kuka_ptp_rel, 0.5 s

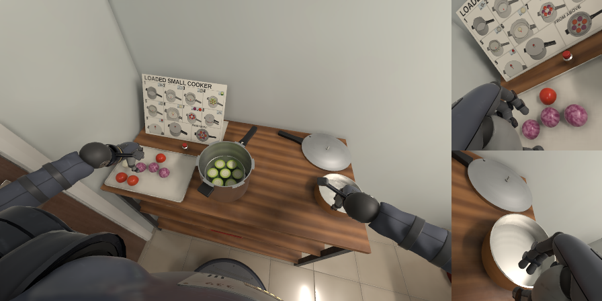R joints 42 60 -79 115 16 -75 99, 461 -303 92, 0 0 -100, 87 -50 0, 26, tips 15 27 125, 24 68 125, 7 67 126, -10 40 66, -21 39 59. L joints -31 64 10 116 33 -51 45, 410 453 132, 0 0 -100, -96 -26 0, 33, tips 15 -14 124, 15 -79 126, 6 -44 74, -10 -41 65, -22 -39 60. Torso joints 824. Base. Camera 122 20 727, 58 16 -80, 26 -96 0

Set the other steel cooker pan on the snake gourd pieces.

R: PTP_REL {A1 -1.57, A2 -3.04, A3 -2.79, A4 -5.92, A5 -3.46, A6 3.52, A7 2.99}
R: GRIP(25.7)
L: PTP_REL {A1 -0.09, A2 -0.01, A3 0.08, A4 0.03, A5 0.00, A6 0.02, A7 -0.01}
L: GRIP(32.7)
